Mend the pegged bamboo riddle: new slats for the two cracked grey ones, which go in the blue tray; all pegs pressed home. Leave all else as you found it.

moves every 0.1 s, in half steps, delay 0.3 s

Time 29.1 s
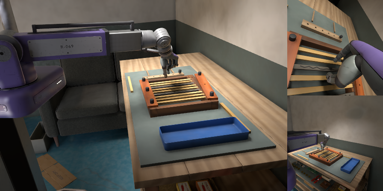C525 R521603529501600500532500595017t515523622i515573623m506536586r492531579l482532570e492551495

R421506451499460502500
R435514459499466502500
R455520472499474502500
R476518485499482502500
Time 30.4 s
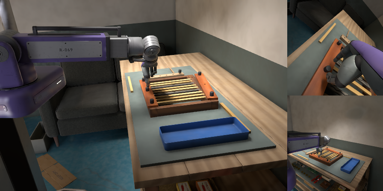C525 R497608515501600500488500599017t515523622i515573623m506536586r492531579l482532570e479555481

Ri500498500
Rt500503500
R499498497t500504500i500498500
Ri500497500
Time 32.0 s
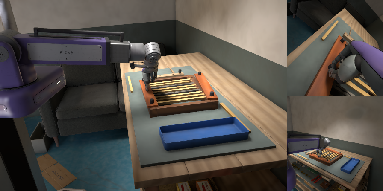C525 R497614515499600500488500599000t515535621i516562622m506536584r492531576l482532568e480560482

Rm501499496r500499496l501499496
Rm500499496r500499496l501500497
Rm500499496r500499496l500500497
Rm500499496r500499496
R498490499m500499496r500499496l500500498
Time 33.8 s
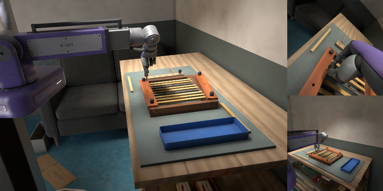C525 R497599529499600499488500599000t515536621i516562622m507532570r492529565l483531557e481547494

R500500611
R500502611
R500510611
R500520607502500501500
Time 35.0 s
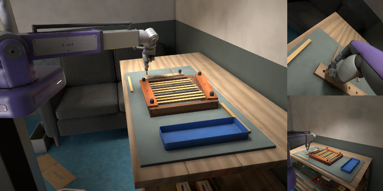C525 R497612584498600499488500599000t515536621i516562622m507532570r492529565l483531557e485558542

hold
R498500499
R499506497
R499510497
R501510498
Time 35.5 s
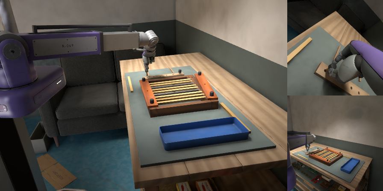C525 R497613584498600500488500599000t515536621i516562622m507532570r492529565l483531557e485560541

R500508500
R498508499
R499508497
R499508497499500502500
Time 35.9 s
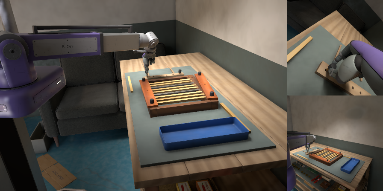C525 R497615584498600500488500599000t515536621i516562622m507532570r492529565l483531557e485561541

R501508498
R500508500
R501508498
R499508497499500502500
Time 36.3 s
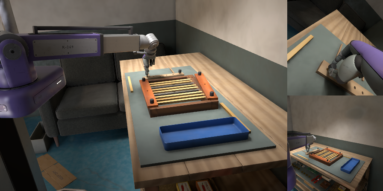C525 R497617584498600499488500599000t515536621i516562622m507532570r492529565l483531557e486563542

R499506497
hold
hold
hold
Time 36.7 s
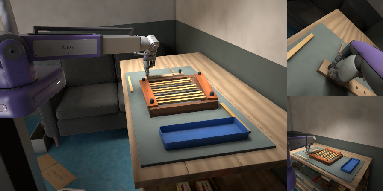C525 R497619584497600499488501599000t515536621i516562622m507532570r492529565l483531557e486565542

Rt503519492i503481494
Rt500503499i500497499r500500499
Rt500499500i500501500r500500501
Rr499500500
Rt500499500i501500500r500500499
Ri500501500r500500499
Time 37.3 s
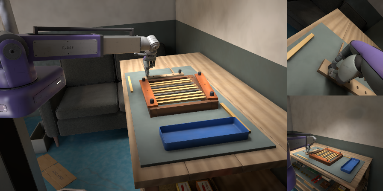C525 R497620584497600499488501599000t515535622i516563622m507532570r492529565l483531557e486565542

Rt500496499i500503500
Rt500489499i499511500m500500503r500500503l499501504
Rt500488500i499511501m500502511r500499506l499501506
Rt500492501i499508501m500502508r499502509l500501510
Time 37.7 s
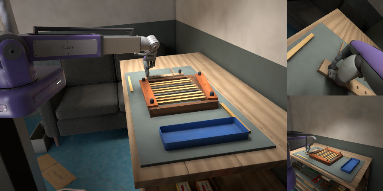C525 R497620584497600499488501599000t515533622i516564622m507532570r492529565l483531557e486565542

Ri500502500m500501506r499502507l500501507
Ri500499500m499501506r499501504
Ri500498500m499501506r500501503l500501502
Ri500498500r500501503l500500502
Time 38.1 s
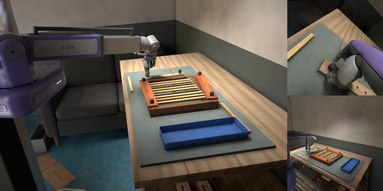C525 R497620584497600499488501599017t515523622i515576623m507533578r492528570l482532563e486565542

R498490499m500501503l500500502
R498474499m500501502l500500503
R499456493m500501502
R497436481m500502502
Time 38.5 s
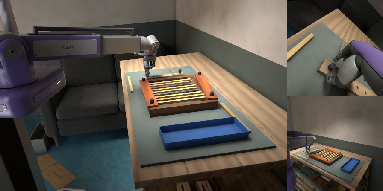C525 R497620584497600499488501599017t515522622i515574623m506534584r492530576l482533567e486565542

R493428460501500498500
R490440432m500501501l500500501
R486462411501500498500
R485482402501500498500
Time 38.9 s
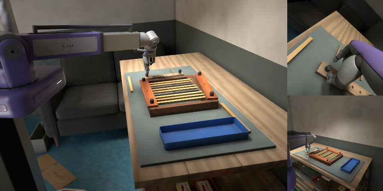C525 R497612583497600499488501599017t515522622i515573623m506536586r492531578l482532570e486559541

R484496400501500498500
R485506402
R485512418
R491518444498500499500
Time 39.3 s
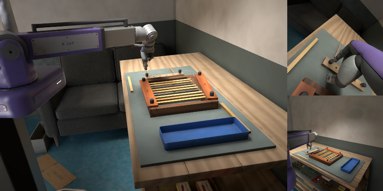C525 R495603567499600500488500599018t515522622i515573623m506537587r492531578l482532570e482551526

R496520470
R497514486
R498504495500500500500
hold
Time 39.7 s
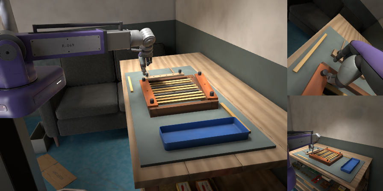C525 R493606551499600501488499599018t515522622i515573623m506537587r492531578l482532570e478553512

hold
R501512498t501502500i500498500
R501526498501500498500t501505500i500494500
R499532497t500506500
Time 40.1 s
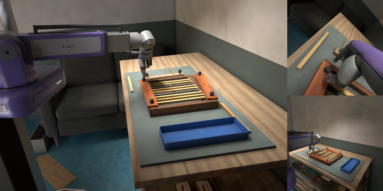C525 R492608550500600500488500599018t515522622i515573623m506537587r492531578l482532570e477555510

R498528499t500505500i500494500
R498516499t499505500i500494500
Rt500505500i501495499
Rt500505500i501495499
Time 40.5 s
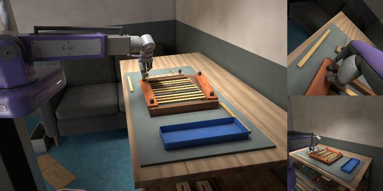C525 R493613550500600500488500599010t515527622i515568623m506537587r492531578l482532570e477558510

R499498497t500505500
Rt500505500i499506501
Rt501507498i500499500m500500499
Rt502518492i502486496m500498496r500499496l501500497
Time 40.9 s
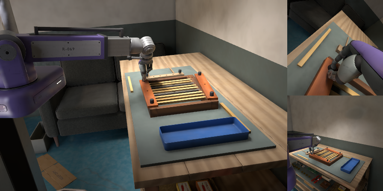C525 R493614550500600500488500599003t515532622i516562622m506537587r492531578l482532570e477560510

Rt504528485i505472490l502499496
Rt503526486i504475491m500498496r500499496
Rt502517492i502485496m500498496r500499496l502500496
Rt501511495i501491498m500498496r500499496l501499496
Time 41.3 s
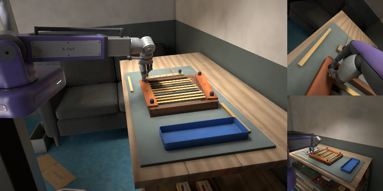C525 R493614550500600500488500599000t515535622i516563622m506536585r492531577l482532569e477560510

Rm500499496r500499496
Rt502511496m500499496r500499496l501499496
Rm500499496r500499496l501500496
Rm501499496r500499496
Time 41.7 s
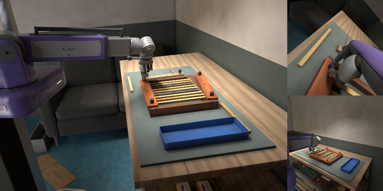C525 R493614550500600500488500599000t515536621i516563622m506533580r492529572l483531563e477560510

Rt503514495i502489497m501499496r500499496l500500497
Rm500499496r500500496
hold
Rm500500497r500500497l500501499
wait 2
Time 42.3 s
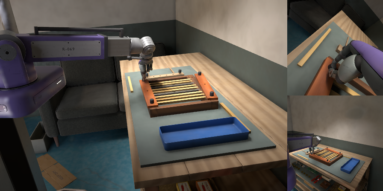C525 R493614550500600500488500599000t515535621i516563622m507532573r492528566l483530557e477560510

hold
Rm500501499r500501498
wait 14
Rt501507498i500494499
Rt499500500i500499500r500499500
Rt500499500i500501500r500500499
Rr500500499
Rt501500500i500501500r500501500
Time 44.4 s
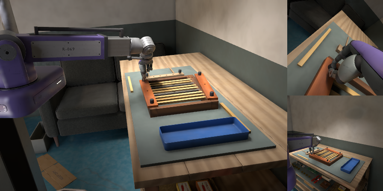C525 R493614550500600500488500599000t515535621i516563622m507533570r492529564l483531556e477560510

Rt500499499i500502500
Rt501495499i500505500m500500501r500500501l500500501
Rt501489500i500508501m500502505r499499505l500499505
Rt500490501i499508501m499501510r499501510l500500509
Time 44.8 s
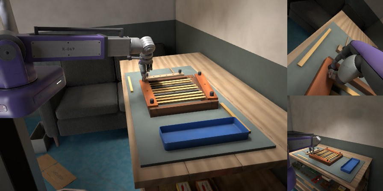C525 R493614550500600500488500599001t515533622i516564622m507533570r493529564l483531556e477560510

Rt500494501m499500510l500501510
Rm499501509l500501506
Ri500499500m500503505r500501503l499501504
Rm500503505r500501503
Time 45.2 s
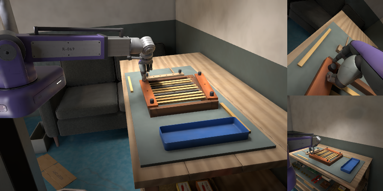C525 R493614550500600500488500599015t515523622i516573623m507534577r492529571l483531562e477560510

Rm500501503l500501502
R499490497m500500503l500501503
R499476497
R498468499
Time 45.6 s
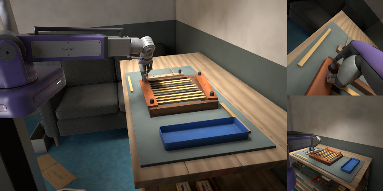C525 R493614550500600500488500599017t515523622i515573623m506536585r492530576l482532568e477560510

R498466499
R498474499
hold
hold
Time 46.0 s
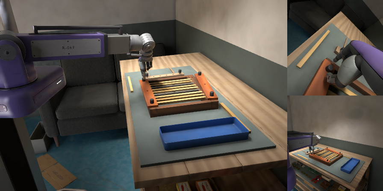C525 R492610550500600500488500599017t515523622i515572623m506536587r492531578l482533570e477557510

hold
R499498497
hold
R499504497t500503500i500492499
R499518497t500505500i501490499
R499528497i501492499
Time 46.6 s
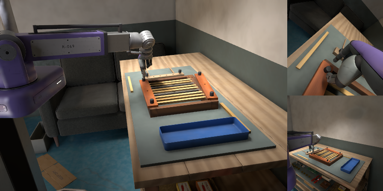C525 R492608550500600500488500599017t515523622i515572623m506536587r492531578l482533570e477555510

R501532498t500504500i500498500
R498524499497500501500t500504500i499500500
Rt500504500i499505501
R499500497500500500500t500505500
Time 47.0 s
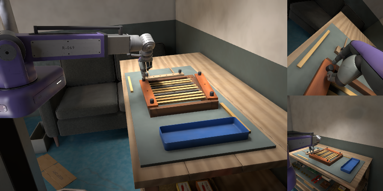C525 R492612550500600500488500599008t515527622i516563622m506536587r492531578l482533570e477557510

Rt500505500
Rt500505500
R498498499t500505500
Rt500502499i501496499
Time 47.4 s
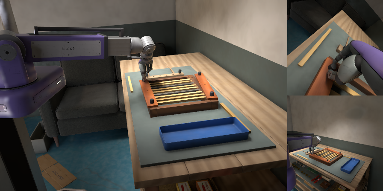C525 R492614550500600500488500599005t515532622i515568623m506536587r492531578l482533570e478560511

Rt501512495i502485497m500499497r500500498l501499499
Rt503522489i504474493m500498496r500499496l501499497
Rt504530484i505469488m500498496l502499496
Rm500498496r500499496
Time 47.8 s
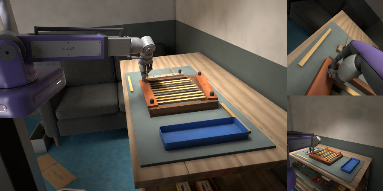C525 R492614550500600500488500599002t515534622i516566623m506536587r492531578l482533570e477560511

Rm500498496r500499496l502500496
Rm500499496r500499496l501499496
Rm500499496r500499496
R499488497m500499496r500499496l501499496
R499478497m500499496r500499496l501500496
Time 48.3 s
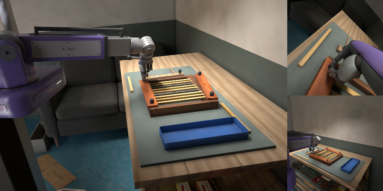C525 R492614550500600500488500599000t515536621i517562622m506533581r492530573l483531565e477560511

R499468497t504526487i504474491m500499496r500499496
R496468498t504529485i504471489m500499496r500499496l500500498
R485474496r500500496l500500498
R472486494t504528485m500500497
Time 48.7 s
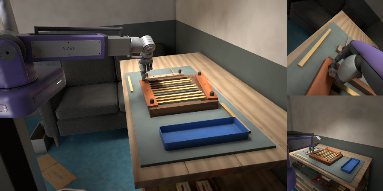C525 R493613550500600500488500599000t515536621i517562622m507532576r492529569l484530560e477559510

R462494492l500501499
R460502492
R465512491t504525487i504474490m500501498r499501498
R475520493t503517493i502483495
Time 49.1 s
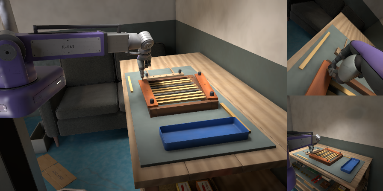C525 R490608549500600500488500599000t515536621i517562622m507531573r492528565l483530557e475555510

R485524496t502512495i501489497
R494526498
R499516497t502511495i502488497
Ri502487497
